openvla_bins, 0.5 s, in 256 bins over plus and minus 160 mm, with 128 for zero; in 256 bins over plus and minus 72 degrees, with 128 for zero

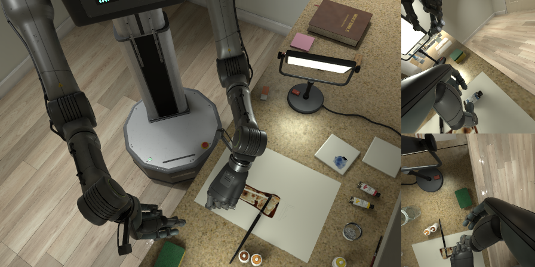R -64 234 840, 85 12 52, -50 52 69, 21, tips 18 36 148, 28 75 149, 7 75 149, -12 48 79, -26 47 71. L 71 198 1042, 12 49 86, 63 -71 31, 22, tips 20 -28 128, 20 -83 130, 8 -52 88, -11 -48 79, -26 -46 71. Camera 1936, -9 -47 -88

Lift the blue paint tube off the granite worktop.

128 128 128 128 128 128 47 128 128 128 128 128 128 128 128 128 128 128 128 128 128 128 129 128 125 148 107 139 49 128 128 128 128 128 128 128 128 128 128 128 128 128 128 128
